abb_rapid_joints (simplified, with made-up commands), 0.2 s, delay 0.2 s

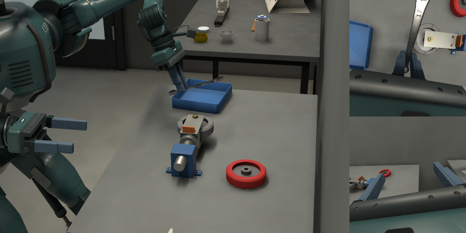R joints 6 19 26 144 -125 70 -16, 438 -263 239, 92 38 -8, 39 -91 12, 110. L joints 116 63 -109 128 -100 76 72, 432 237 137, 41 -1 -91, 9 -99 5, 13. Torso joints 257. Base. Camera 1096 -1073 804, -41 79 -46, 89 45 -3
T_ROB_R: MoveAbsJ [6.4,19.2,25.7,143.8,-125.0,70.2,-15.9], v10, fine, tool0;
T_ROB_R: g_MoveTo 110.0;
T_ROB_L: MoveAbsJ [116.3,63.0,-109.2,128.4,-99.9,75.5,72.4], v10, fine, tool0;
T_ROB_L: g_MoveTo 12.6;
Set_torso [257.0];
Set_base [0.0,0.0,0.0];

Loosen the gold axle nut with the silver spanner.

T_ROB_L: MoveAbsJ [116.7,63.3,-108.9,131.4,-101.3,76.1,68.8], v60, fine, tool0;
T_ROB_L: g_MoveTo 0.2;
Set_base [-0.2,-0.1,0.0];
